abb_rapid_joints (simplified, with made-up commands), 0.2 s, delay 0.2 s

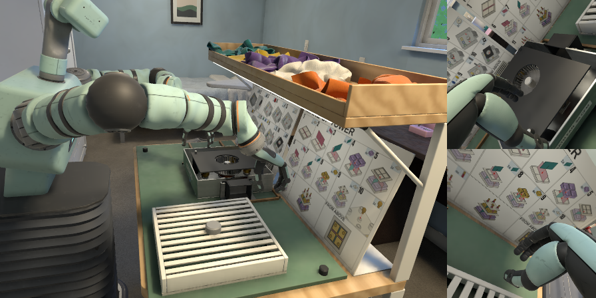R joints 117 83 -108 102 89 -63 84, 610 -341 146, 0 0 -100, 97 -25 0, 25, tips 13 21 104, 18 58 105, 3 59 105. L joints 98 42 -68 115 93 -109 117, 494 -2 138, -4 1 -100, -98 19 5, 71, tips 12 2 104, 17 -81 106, 3 -81 105. Torso joints 155. Base. Camera 296 -978 521, 27 89 -37, 96 -27 4
T_ROB_R: MoveAbsJ [116.9,83.5,-107.9,101.9,89.1,-62.8,84.1], v10, fine, tool0;
T_ROB_R: g_MoveTo 25.1;
T_ROB_R: Set_thumb [12.9,20.7,104.1];
T_ROB_R: Set_index [17.9,58.1,105.0];
T_ROB_R: Set_middle [3.3,58.8,105.4];
T_ROB_L: MoveAbsJ [97.7,41.5,-67.5,115.3,93.1,-108.8,117.2], v10, fine, tool0;
T_ROB_L: g_MoveTo 70.8;
T_ROB_L: Set_thumb [12.4,2.4,104.2];
T_ROB_L: Set_index [17.2,-80.9,105.5];
T_ROB_L: Set_middle [3.5,-81.3,105.4];
Set_torso [155.2];
Set_base [0.0,0.0,0.0];

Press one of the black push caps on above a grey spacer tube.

T_ROB_R: MoveAbsJ [116.9,83.4,-107.9,101.9,89.1,-62.8,84.3], v10, fine, tool0;
T_ROB_R: g_MoveTo 25.0;
T_ROB_R: Set_thumb [12.6,21.4,104.1];
T_ROB_R: Set_index [17.9,57.9,105.0];
T_ROB_R: Set_middle [3.3,58.6,105.4];
T_ROB_L: MoveAbsJ [97.2,42.8,-66.7,116.5,93.4,-108.3,115.2], v30, fine, tool0;
T_ROB_L: g_MoveTo 70.6;
T_ROB_L: Set_thumb [12.6,2.4,104.2];
T_ROB_L: Set_index [17.0,-80.4,105.5];
T_ROB_L: Set_middle [3.5,-81.5,105.4];
